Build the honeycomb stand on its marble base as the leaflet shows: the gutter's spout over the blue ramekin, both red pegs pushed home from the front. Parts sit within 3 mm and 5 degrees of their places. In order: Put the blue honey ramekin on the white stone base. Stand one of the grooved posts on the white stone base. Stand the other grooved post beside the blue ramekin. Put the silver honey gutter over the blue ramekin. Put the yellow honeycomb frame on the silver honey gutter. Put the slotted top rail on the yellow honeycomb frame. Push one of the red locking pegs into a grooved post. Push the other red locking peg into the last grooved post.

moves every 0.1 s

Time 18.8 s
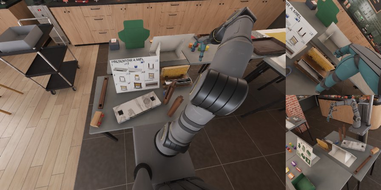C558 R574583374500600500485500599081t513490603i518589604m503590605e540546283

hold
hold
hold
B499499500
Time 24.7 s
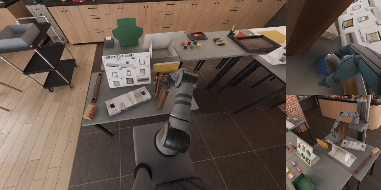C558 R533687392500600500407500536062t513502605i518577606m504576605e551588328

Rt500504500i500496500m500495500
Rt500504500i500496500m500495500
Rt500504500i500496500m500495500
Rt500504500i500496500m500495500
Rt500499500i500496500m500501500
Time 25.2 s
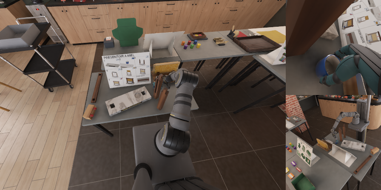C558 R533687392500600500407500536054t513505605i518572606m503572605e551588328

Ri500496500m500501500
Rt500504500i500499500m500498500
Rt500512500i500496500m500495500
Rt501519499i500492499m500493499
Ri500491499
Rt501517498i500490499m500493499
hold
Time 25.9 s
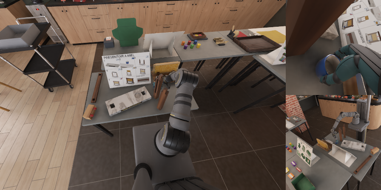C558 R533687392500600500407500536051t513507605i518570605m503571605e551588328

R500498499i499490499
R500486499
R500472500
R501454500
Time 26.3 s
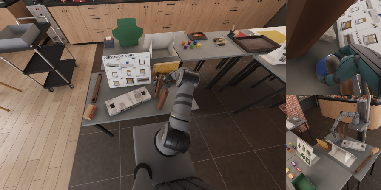C558 R533682392500600500407500536051t513507605i518570605m503571605e550585327

R501442500e490465485
R501434500
R500431500
R500430500
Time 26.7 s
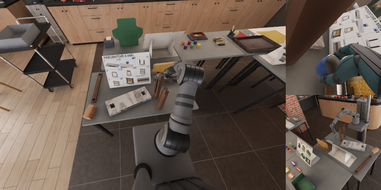C558 R533661392500600501407500536051t513507605i517570605m503571605e548574321

R500430500
R499430500
R496432501499502500500
R483443503499507500500
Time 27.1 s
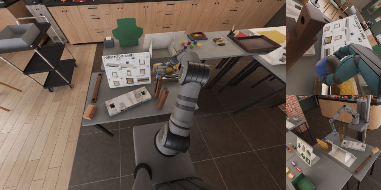C558 R533638393500600500407500537051t513507605i517570605m503571605e545565315

R467459506499512501500
R453485508500517501500
R445509509500520501500
R443527505500521500500
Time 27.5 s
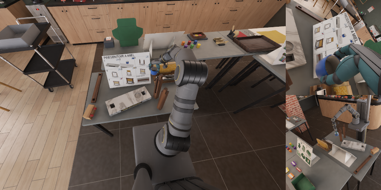C558 R518634395499600500416500554051t513507605i517570605m503571605e539560311

R444535500500520500500
R447540490500518500500
R451541480500516500500
R457542468500513500500
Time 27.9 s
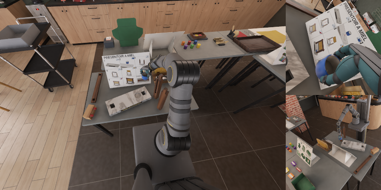C558 R501647392499600499429500570051t513507605i517570605m503571605e532559310

R465538462500510500500
R478527469500507499500t499517499
R490514482
R497505493
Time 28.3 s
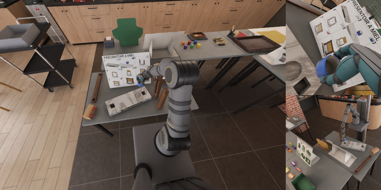C558 R493655383500600499434500575051t512506605i517570605m503571605e530558308

R500501498500500500500
hold
hold
hold
Rt502517498
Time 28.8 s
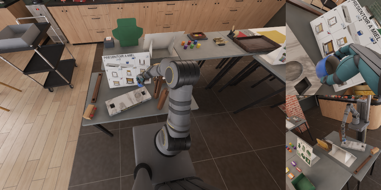C558 R493655382500600500434500575051t512506605i517570605m503571605e530557308

hold
hold
hold
hold
R491512485501502501500
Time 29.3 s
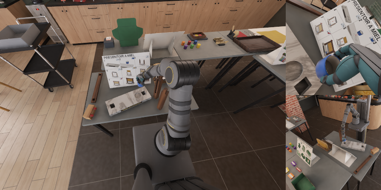C558 R493655382500600499434500575051t513507604i517570605m503571605e530557308

R483525470501503501500
R480539460500504500500
R484543463
R489539475500502500500
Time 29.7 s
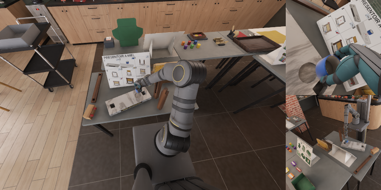C558 R488667372501600500437501578051t513507604i517570605m503571605e540562313

R493533488
R496523497
R498513500
hold
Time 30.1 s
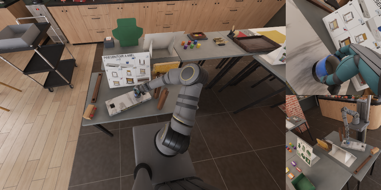C558 R486676369500600500437500578051t513507604i517570605m503571605e550572319

hold
hold
R500503499
R501507499499501500500
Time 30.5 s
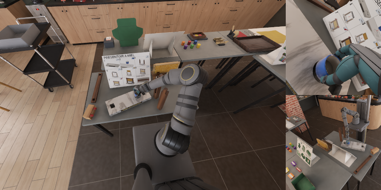C558 R486676369500600500438500578051t513507604i517570605m503571605e550572320

R501509499
R501509500
R500508500
R500508500
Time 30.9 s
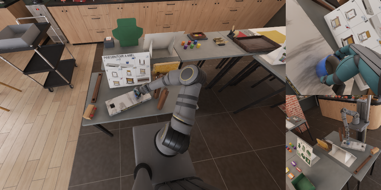C558 R486679368500600499438500579051t513507604i517570605m503571605e551575322

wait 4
Rt500509500i500495500m500496500
Rt500501500i500500501m500499500
R501500500t500499500i500501500m500501500
Rt500498500i500502500m500502500
Rt500498500m500503500
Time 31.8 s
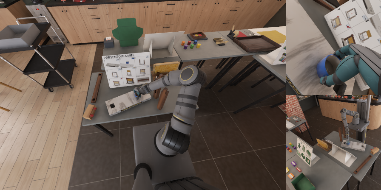C558 R486680368500600500438500579056t513504604i518573605m503573605e551576322

R500500500t500497500i500503500m500503500
Rt500493500i500508500m500508500
R500497500t500493500i500509500m500508500
R500486500t500495500i500506500
R501471500
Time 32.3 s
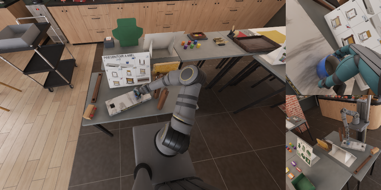C558 R486679368500600500438500579071t512497604i518581605m503581606e551575321

R503456499m501501500
R506446496499499501500
R514440493497498503500
R522436489495498507500
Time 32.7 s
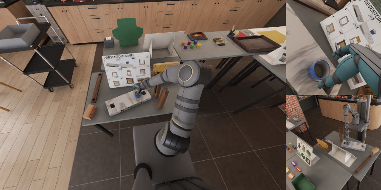C558 R488664367499600498437501578072t512497604i518581605m504582606e541559309

R528433487494498509500
R532434484493498510500
R535437482492497509500
R535439482491497508500
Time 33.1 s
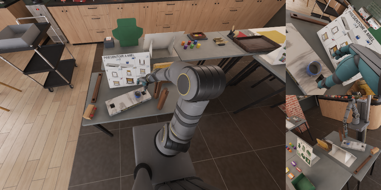C558 R497642363489599492435499576072t513497604i518581605m504582606e534548289

R537440482491497508500
R538442481490496509500
R543446479489496510500
R547451478488496511500
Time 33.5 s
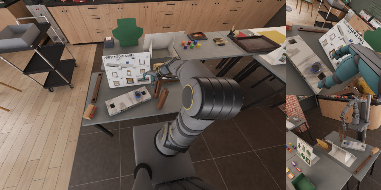C558 R507625357481597484433499574072t513497604i518581605m504582606e534545277

R552458475487495512500
R556465473486495513500
R558477472485495514500
R556490474486495513500
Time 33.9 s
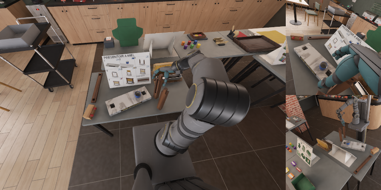C558 R525610347468589468429499570072t513497604i518581605m504582606e536545276

R542508481489496510500
R526521488493497506500
R511521495
R504513498
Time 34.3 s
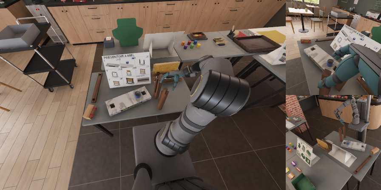C558 R535614342461582459427499568072t513497604i518581605m504582606e540546282

hold
hold
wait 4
R501500502
hold
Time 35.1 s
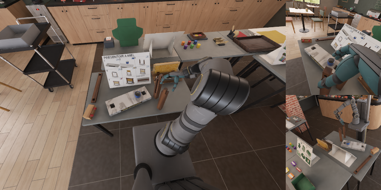C558 R536615342461582458426500568072t513497604i518581605m504582606e541547283

hold
hold
hold
R499511500t500506500i500495500m500495500
R498522499499501500500t500511500i500490500m500489500
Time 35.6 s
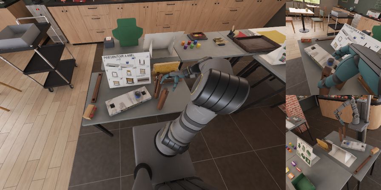C558 R536616342461582458426500568071t513498605i518581606m504581606e541547283

R498532499t500504501i500498501m500499500
R499535500t500501500i500500499m500499500
R500535500500500500500t500503500i500497500m500497500
R500531501t500502499i500499499m500495499
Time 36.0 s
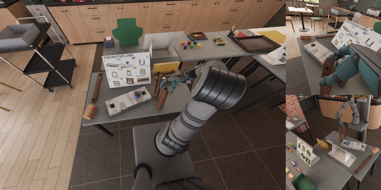C558 R535627342461582458427500568060t513503605i518576605m504576606e543548288

R500521501t500502500i500496500
Rt500501500i500499500m500499500
Rt500508500i500493500m500497500
R500501500t500501500i500499500m499500500
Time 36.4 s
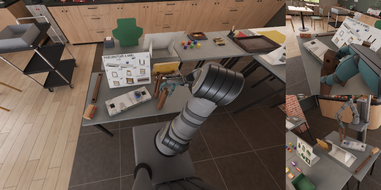C558 R535632342461582458427500568053t513507605i518572605m504572605e545549290

Rt500506500i500496500m500497500
Rt500498500i500501500m500501500
Rt500504500i500495500m500495500
Rt500504500m500495500
Rt500504500
